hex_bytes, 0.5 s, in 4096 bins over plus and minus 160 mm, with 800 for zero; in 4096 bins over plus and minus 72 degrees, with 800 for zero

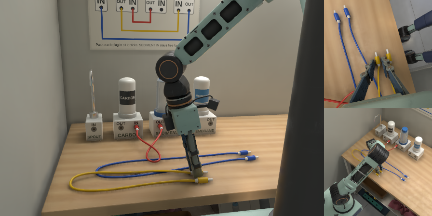R 96 354 673, 25 97 5, 18 1 -98, 25. Camera 382, 1 27 96, 100 -2 0

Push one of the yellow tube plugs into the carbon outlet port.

8177F87CD7FF8007F4FFF
